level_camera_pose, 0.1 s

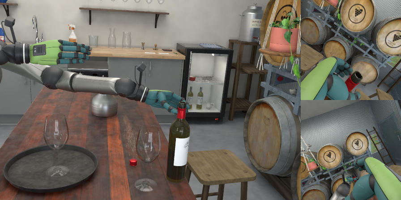R -241 157 981, 58 32 75, 80 -39 -46, 96, tips 15 -12 123, 21 106 124, 4 106 125, -13 107 122, -28 104 102. L 131 344 1037, 68 36 -64, -68 -1 -73, 54, tips 15 -13 124, 21 -82 125, 4 -81 125, -12 -82 121, -28 -84 109. Camera 1425, 2 29 96, 100 -6 0
R440539495558532575580461454096t500500500i500500500m500500500r500500500l500500500 L533586509568536436432499427054t500500500i500500500m500500500r500500500l500500500

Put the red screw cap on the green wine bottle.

L533588509568536436432499427054
